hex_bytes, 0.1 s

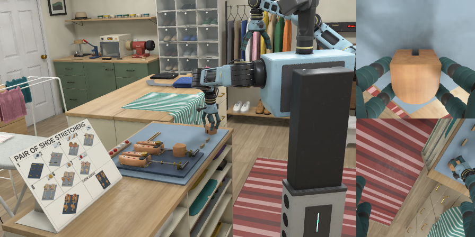R 379 238 1832, -1 100 0, -100 -1 -9, 112, tips 19 -66 131, 19 66 131, -19 66 131, -19 -66 131. L 150 673 1906, 0 100 1, -47 -1 89, 49, tips 19 32 131, 19 -33 131, -19 -29 131, -19 29 131. Base. Camera 1605, -2 31 95, 100 5 0

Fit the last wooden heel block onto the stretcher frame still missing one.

8008008008008008000008008008008008008008008008008008008007F77FF7A7811815808B24800800800800800800800800800800800800800800800
